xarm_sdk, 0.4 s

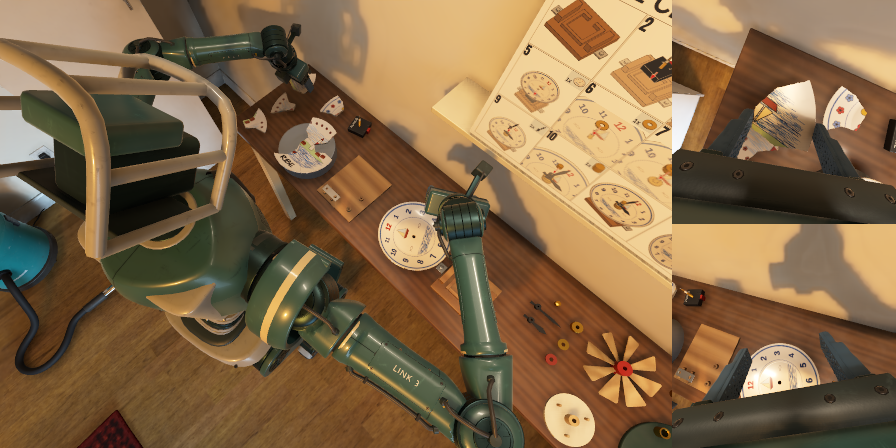R 413 -346 204, 61 17 -77, 27 -96 0, 83. L 595 215 91, 33 6 -94, -6 -99 -8, 72. Base. Camera 15 -349 906, 28 25 -93, 54 -84 -6
right.set_servo_cartesian([412.8, -345.9, 204.4, 179.9, -39.5, 15.5])
right.set_gripper_position(640)
left.set_servo_cartesian([595.0, 215.1, 90.6, -175.1, -18.9, -5.1])
left.set_gripper_position(557)
base.move(0.0, 0.0, 0.0)

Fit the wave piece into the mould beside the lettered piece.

right.set_servo_cartesian([412.8, -346.0, 204.4, 179.8, -39.5, 15.5])
left.set_servo_cartesian([556.8, 205.5, 102.2, -177.6, -19.4, -35.9])
left.set_gripper_position(521)
base.move(-0.1, 0.1, 0.0)
